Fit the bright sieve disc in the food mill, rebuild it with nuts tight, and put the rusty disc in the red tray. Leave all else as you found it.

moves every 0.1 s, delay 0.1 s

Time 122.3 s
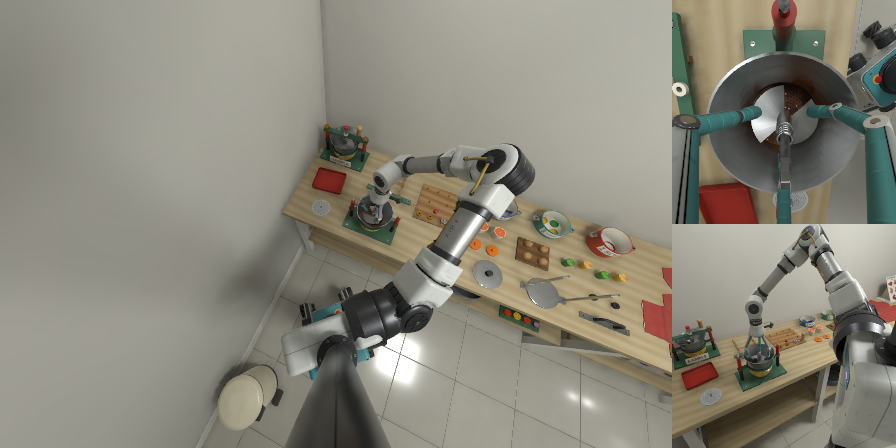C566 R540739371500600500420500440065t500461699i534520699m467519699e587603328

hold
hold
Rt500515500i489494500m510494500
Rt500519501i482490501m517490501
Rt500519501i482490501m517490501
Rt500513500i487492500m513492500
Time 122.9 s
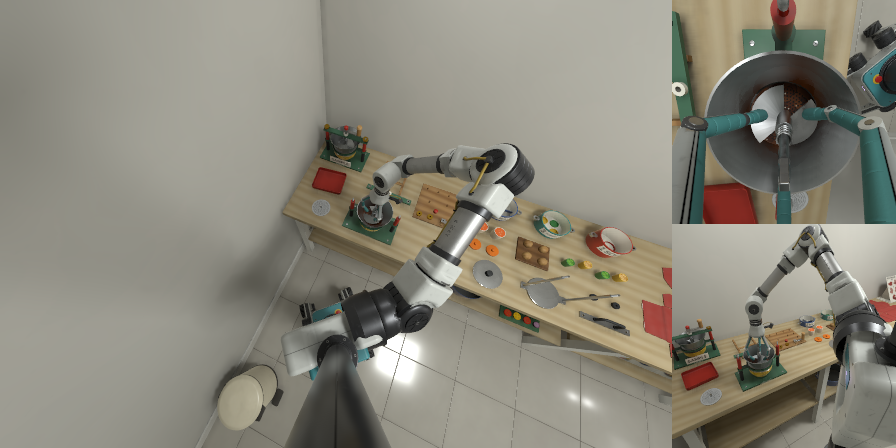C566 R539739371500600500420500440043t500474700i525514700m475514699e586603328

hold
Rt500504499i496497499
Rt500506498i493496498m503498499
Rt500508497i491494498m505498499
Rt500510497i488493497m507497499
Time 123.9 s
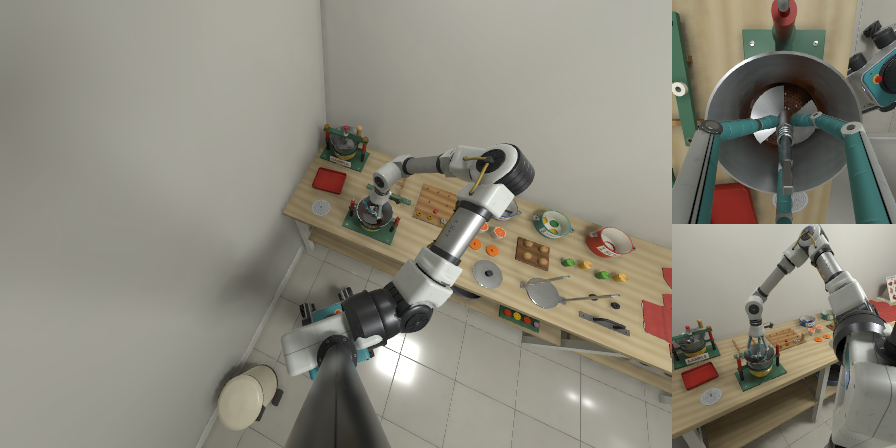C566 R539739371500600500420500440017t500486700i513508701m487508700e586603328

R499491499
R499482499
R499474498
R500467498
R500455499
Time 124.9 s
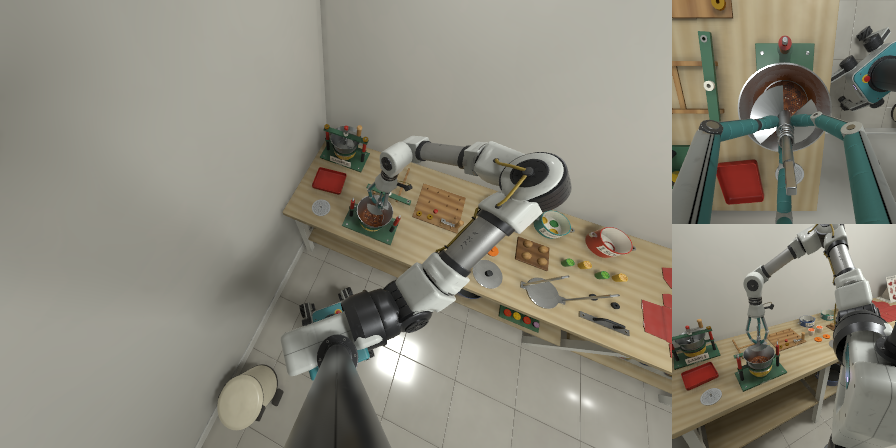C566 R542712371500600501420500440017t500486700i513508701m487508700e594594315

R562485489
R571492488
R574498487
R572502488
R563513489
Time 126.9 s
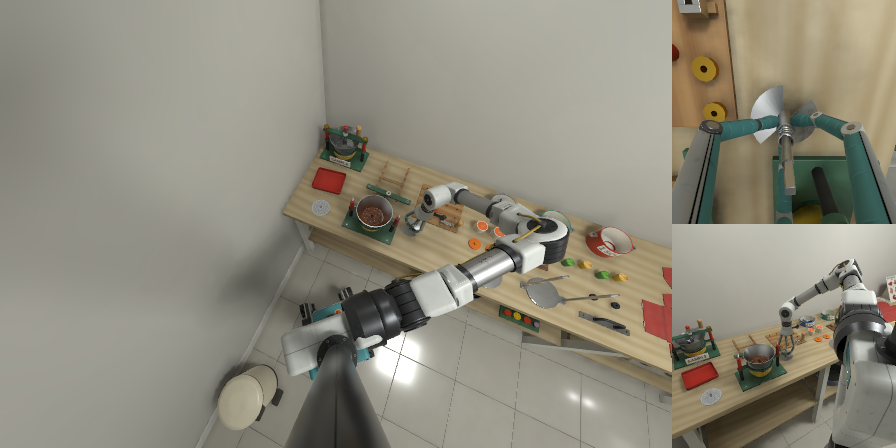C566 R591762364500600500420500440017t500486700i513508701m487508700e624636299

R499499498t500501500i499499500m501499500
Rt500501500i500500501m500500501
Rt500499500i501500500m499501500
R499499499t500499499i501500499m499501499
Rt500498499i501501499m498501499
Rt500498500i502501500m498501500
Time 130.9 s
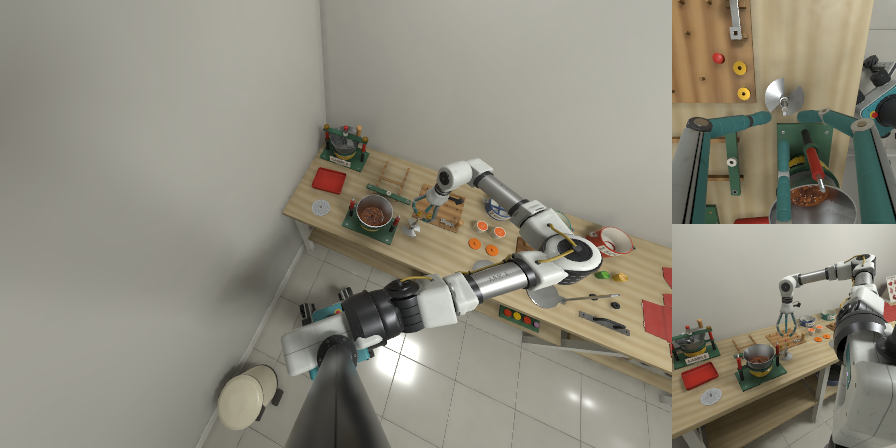C566 R592727364500600500420500440038t500475700i522513700m478512699e629631285

Re505523498
Re504521499
Re503518499
Re503516498
Re502518500
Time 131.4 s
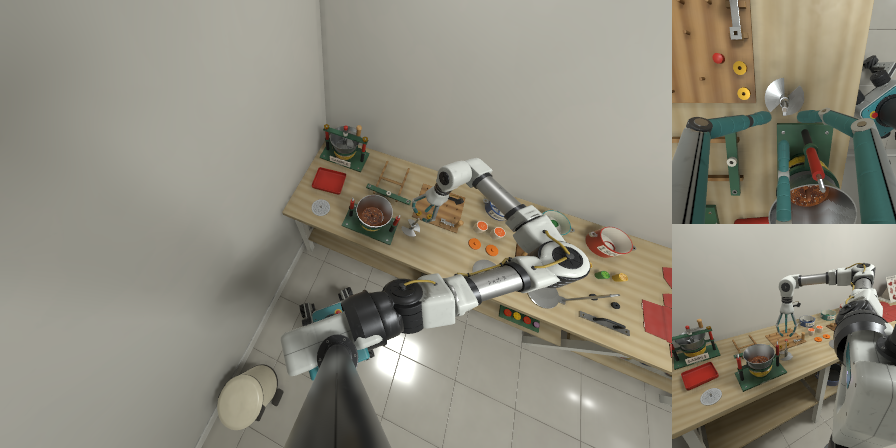C566 R591727364500600500420500440038t500475700i522513700m478512699e630639284

hold
Re501513501
hold
hold
hold
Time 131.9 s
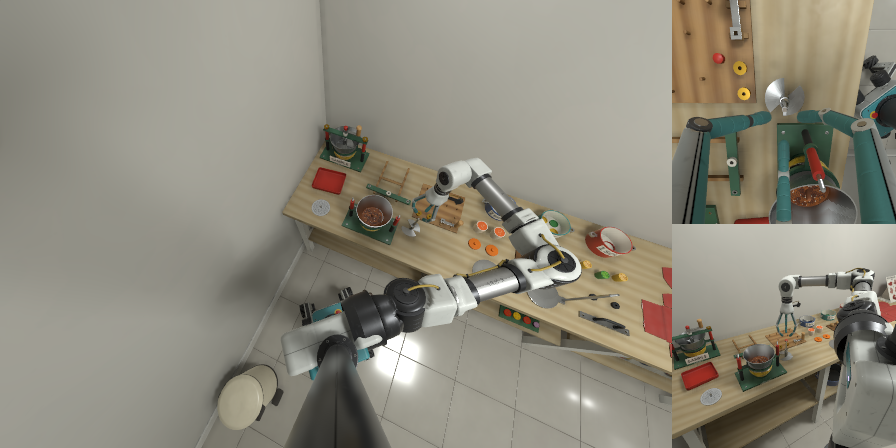C566 R591727364500600500420500440038t500475700i522513700m478512699e631645284

hold
R488490500t500504500i496498500m503499500
R475482502500500499500t500505500i495497500m504498500
R455474505m504498500
R441473508t500511497i486492495m514492496
R430479510t500501500i500500499m501500500
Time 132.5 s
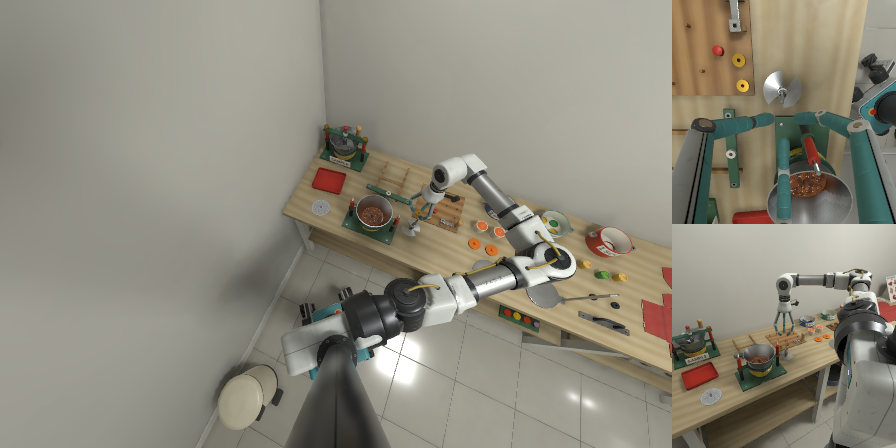C566 R585723365500600500420501440029t500479700i518510700m481511699e630647288

R425488510t500498501i503501501m498501501
R423498510
R424505510t500498500
R433513508
R446520506
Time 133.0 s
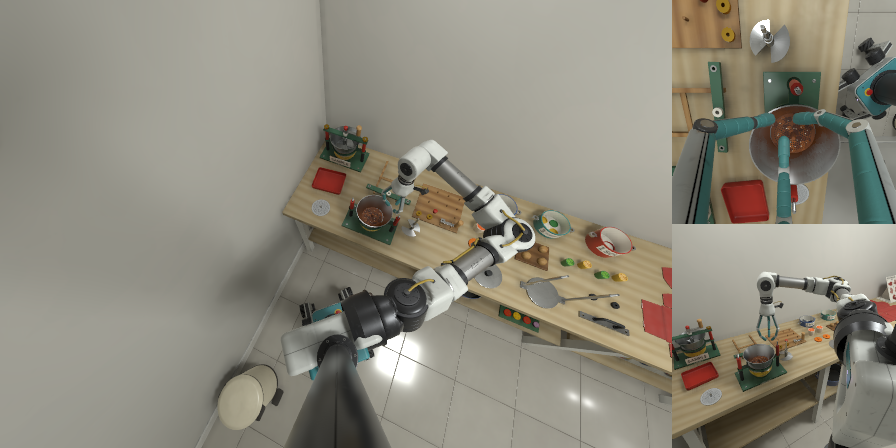C566 R554718370501600500420501440027t500480700i518510700m483510699e619657312

R466527503500501501500
R482529501
R494521499
R498510499e502499498
hold
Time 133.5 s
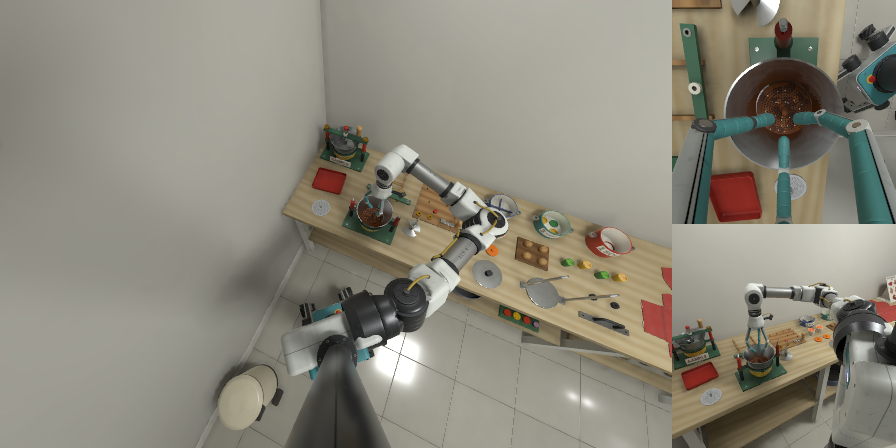C566 R540729371500600500419500441028t500480699i518510700m483510699e612664322

hold
hold
R500510498
R500522498
R500535498
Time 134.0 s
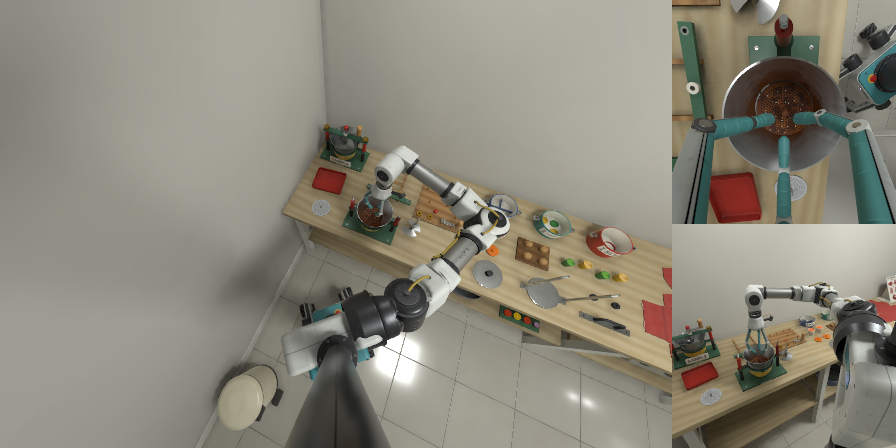C566 R540731371500600500419500441028t500480699i518510700m483510699e613664321

R499538499
R499532499
R499523499
hold
R499504499
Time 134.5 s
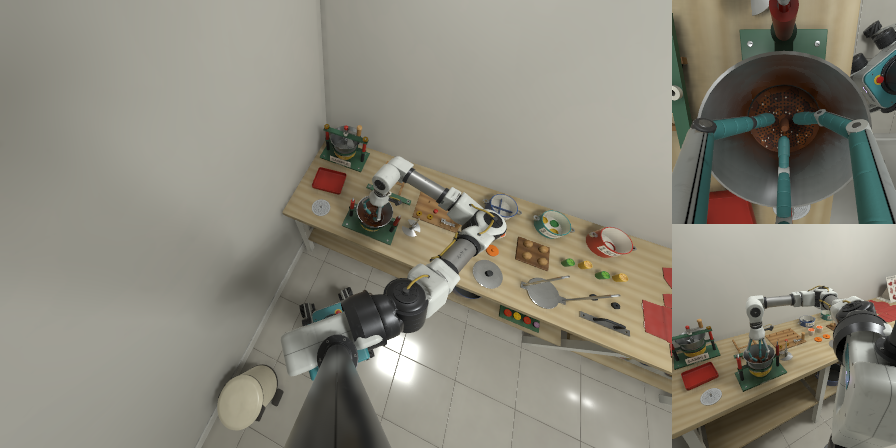C566 R540745371500600500419500441028t500480699i518510700m483510699e612667321

hold
hold
hold
Rt500511500i490495500m510494500
hold
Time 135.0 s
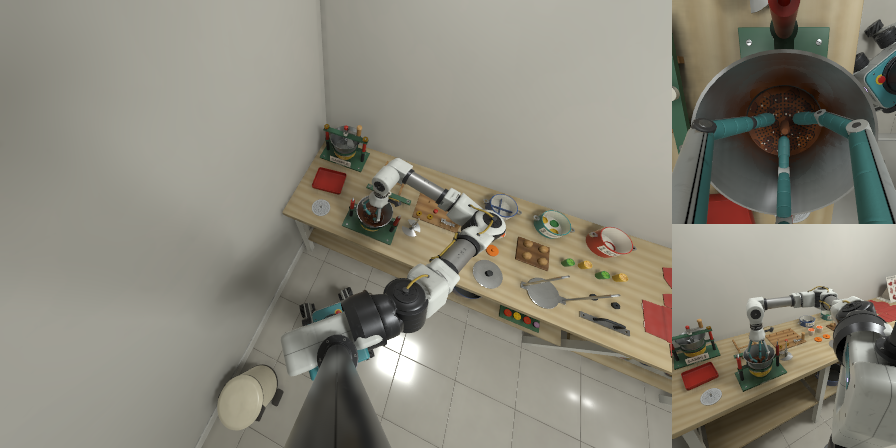C566 R540745371500600500419500441027t500480699i518510700m483510699e612667321

Rt500509500
hold
Rt500503500i495497499m506498499
Rt500505499i492496497m508497498
Rt500506499i490494496m510496497
Rt500507498i489494495m512495496
Rt500507498i487493494m513494495
Rt500508498i486492494m515493495
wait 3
R499492498
R499483498
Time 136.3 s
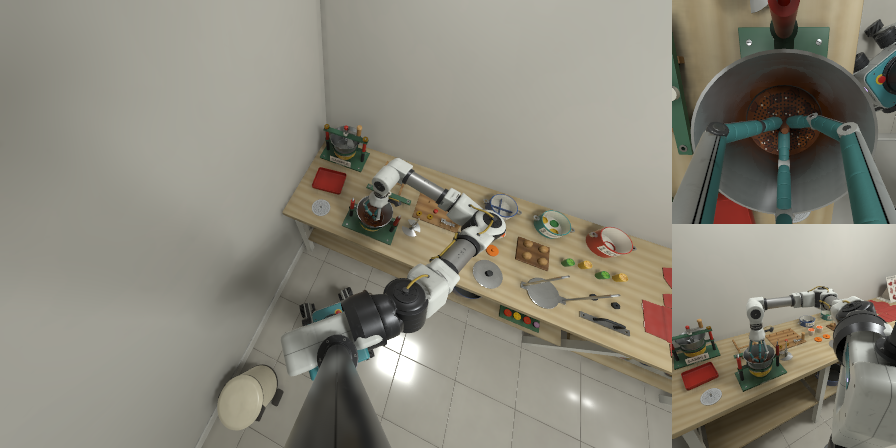C566 R540745371500600500419500441007t500491700i509505700m491505701e612667321

R499467499
R499452499
R498438500
R496432502
R490439510
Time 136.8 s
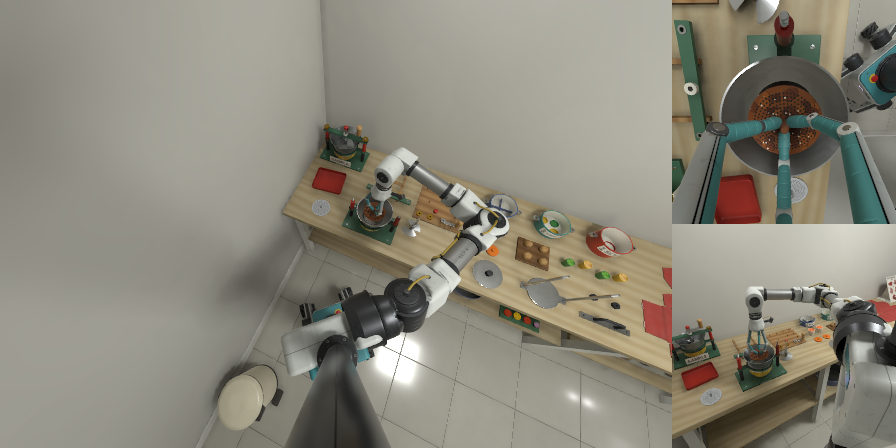C566 R540729372500600500419500441007t500491701i509505700m491505701e612664321

R481453520e477493526
R468470536
R458483549
R450492558
R448500560
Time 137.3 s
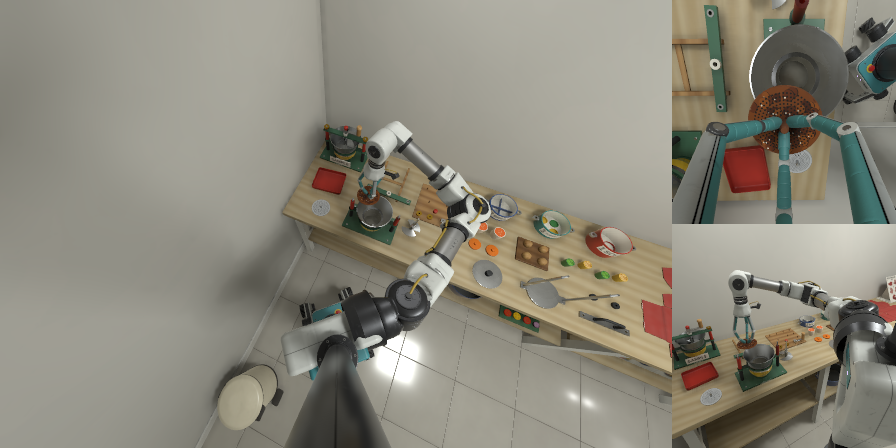C566 R528713385500600499419499441007t500491701i509505700m492505701e601662333

R451513557
R455527552
R459542548
R462552546
R463557545
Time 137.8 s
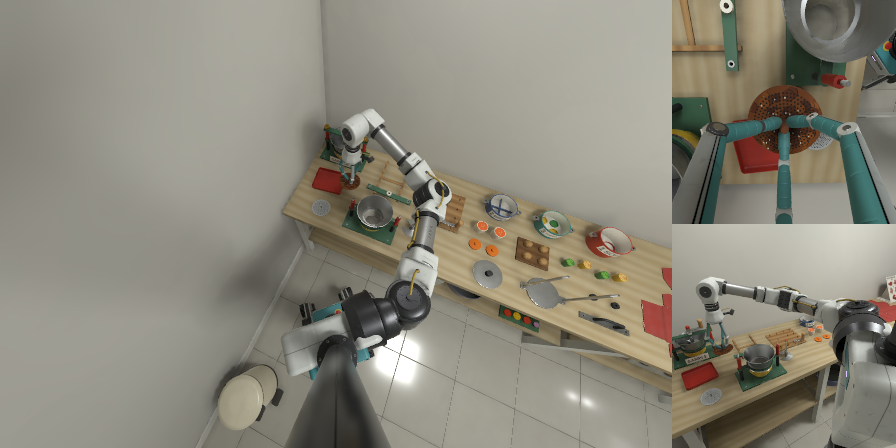C566 R509723408500600498419499441007t500491701i509505700m492505701e575665349

R463559544
R463559543
R465557542
R471548535
R478537527
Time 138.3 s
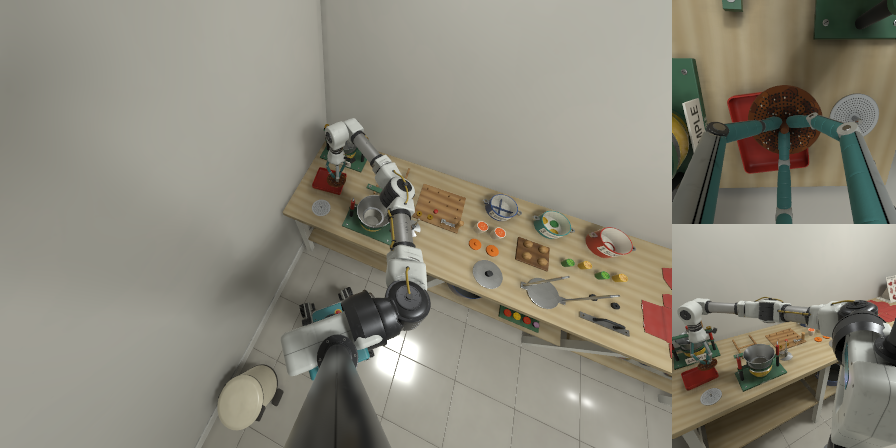C566 R493748427500600498419499441007t500491701i509505700m492505701e548671354

R487521515
R495509506
hold
hold
hold
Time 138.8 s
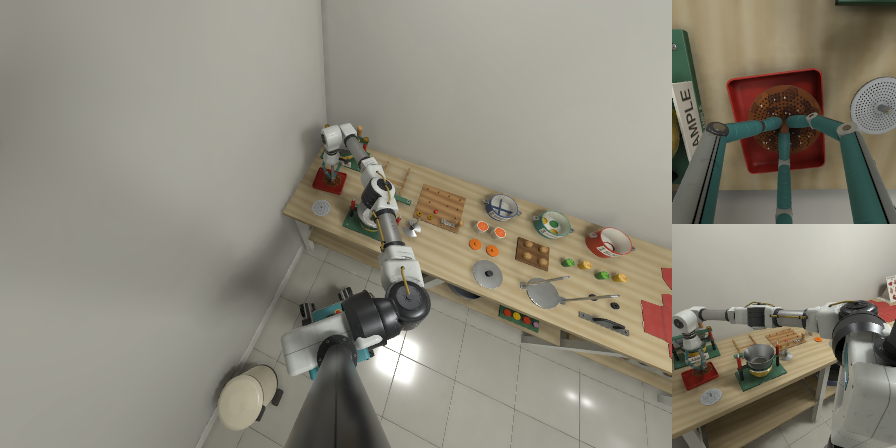C566 R489755433500600499419500441007t500491701i509505700m492505701e532672354

hold
hold
R500498497
hold
hold
R500497497
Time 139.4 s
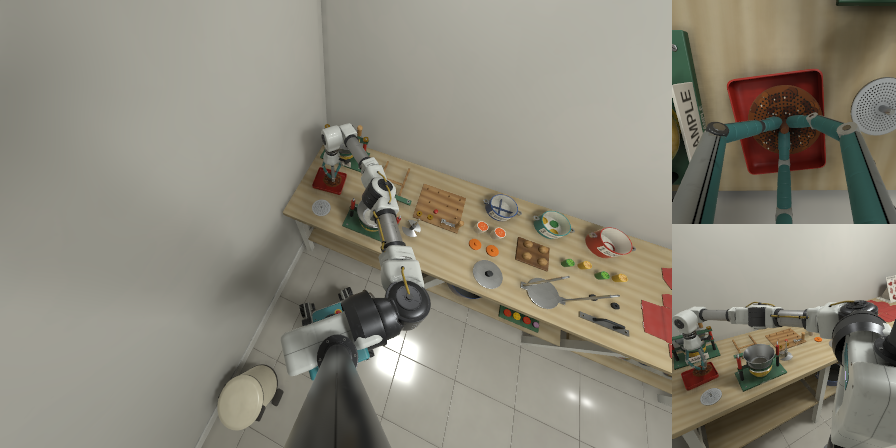C566 R490756433500600500419500441007t500491701i509505700m492505701e532672354

hold
hold
hold
R500508499500499499500
R500517500
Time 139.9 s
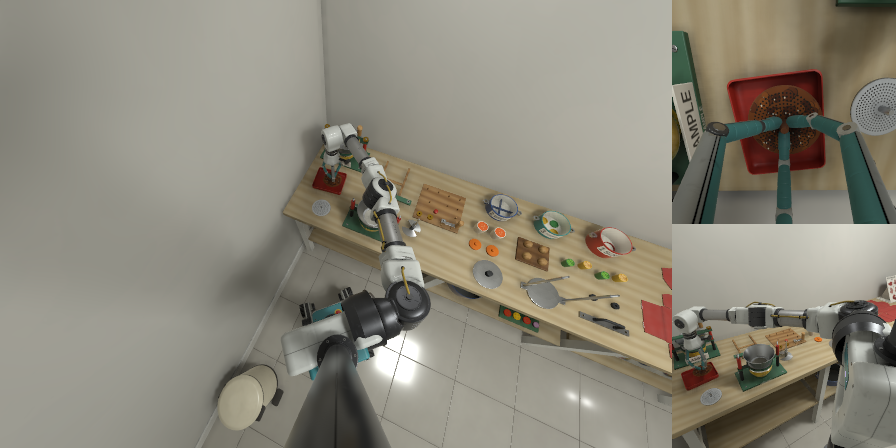C566 R490755433500600500419500441007t500491701i509505700m492505701e533672354

R500524500
R499524499
R500519498
R500513497
R500506497501500500500
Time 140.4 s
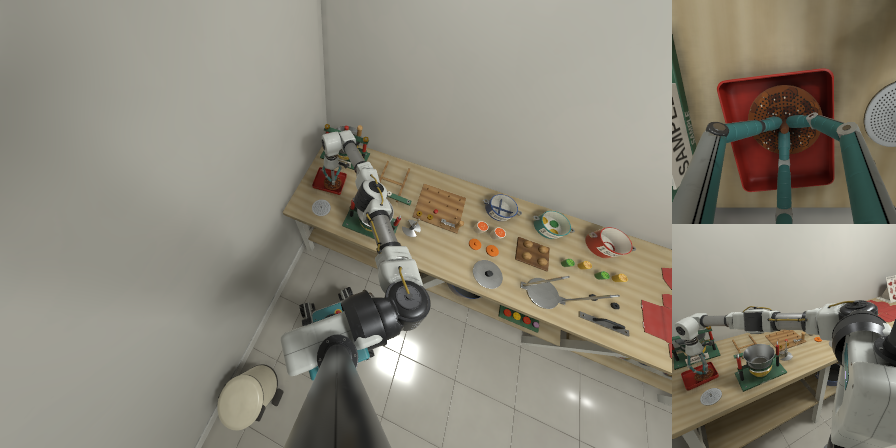C566 R490766434501600499420500440007t500491701i509505700m492505701e524674353

hold
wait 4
Rt500500499i499500500m500500499
Rt500501500i500500501m501500500
Rt500499500i501500500m499500500
R500497497t500499500i501500499m499500500
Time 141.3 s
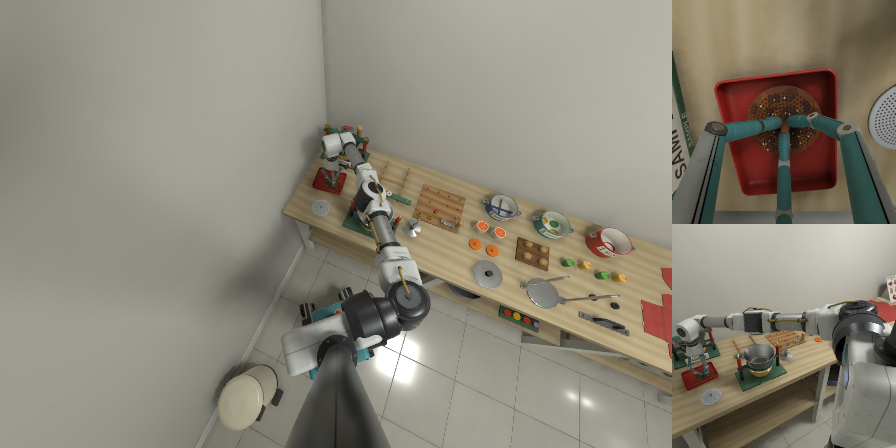C566 R490767434501600500420501440010t500490701i511505701m490506701e525675353

R500489497t500498500i501501499m499501500
R500479497t500497500i502501500m498501500
R499468494t500492500i506504500m494504500
R498465489t500491499i507505500m492504499
R492471477t500494499i504503499m494503499
R486483462m498501499
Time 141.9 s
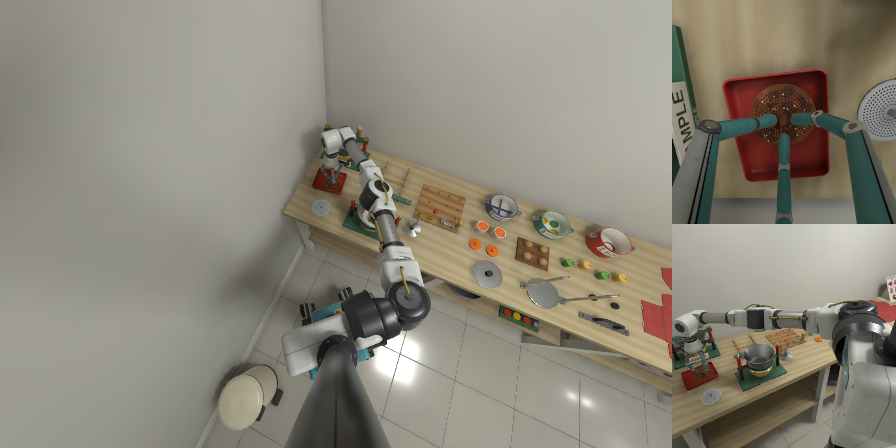C566 R489759433501600500420501440024t500481700i516509700m484509701e532673354

R480496445
R476504433
R474508428
R473509429
R477508440
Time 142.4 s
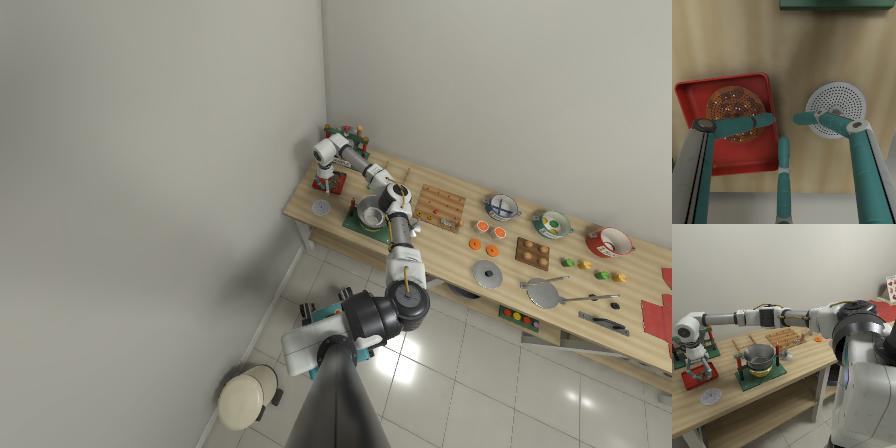C566 R481756412501600501420501440028t500479700i517510699m482510700e549679353

R482505454
R490502473
R495500487
hold
hold
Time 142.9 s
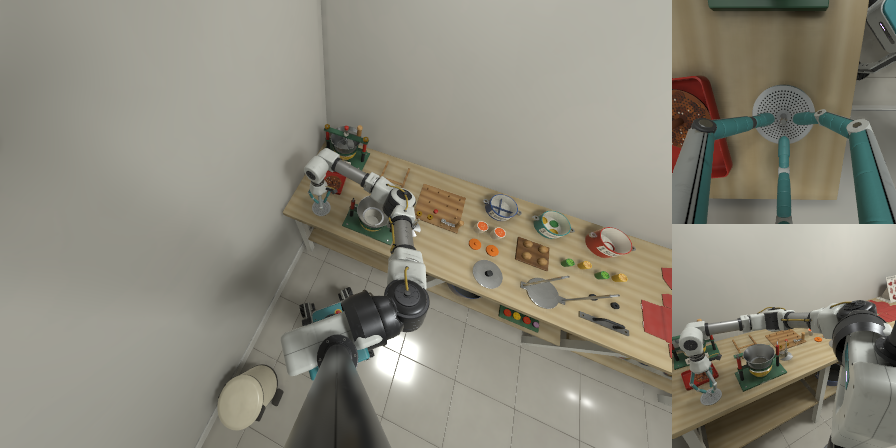C566 R475759394501600501420501440028t500479700i517510699m482510700e553683351

R499499499
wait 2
R499499499
R498499500
hold
R499499500
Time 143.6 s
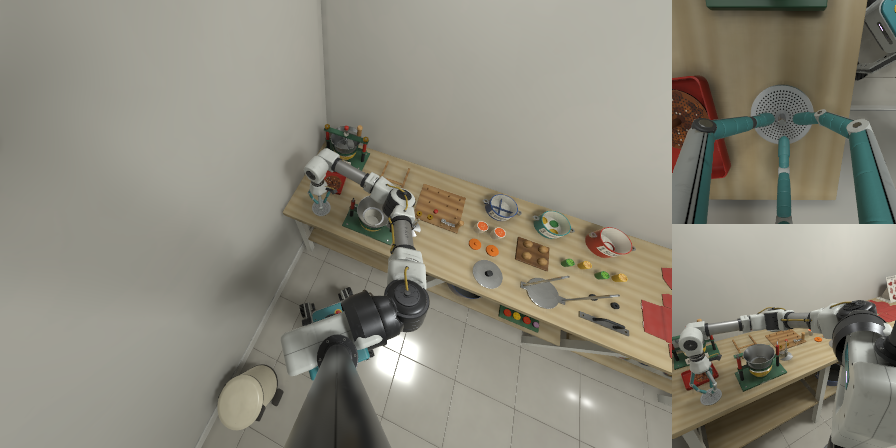C566 R475759394501600500420501440028t500479700i517510699m482510700e552683351

hold
hold
R499510500
R499520501
R499525501
R500520500
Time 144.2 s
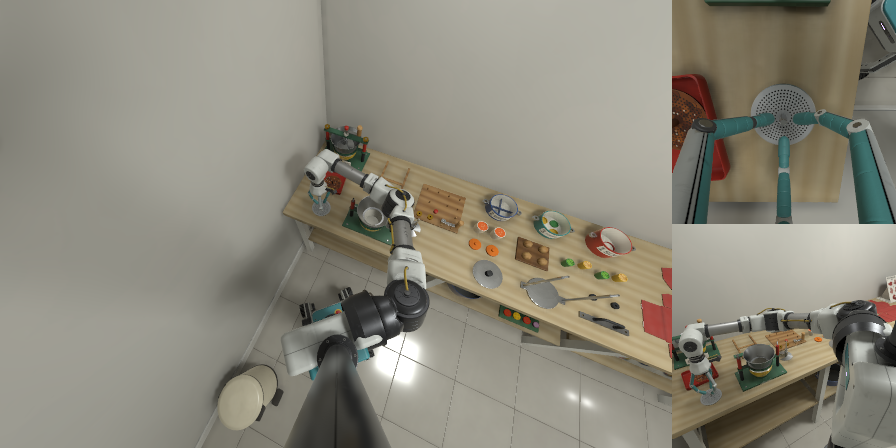C566 R474762395501600500420501440028t500479700i517510699m482510700e551684351

R500512499
hold
hold
hold
hold
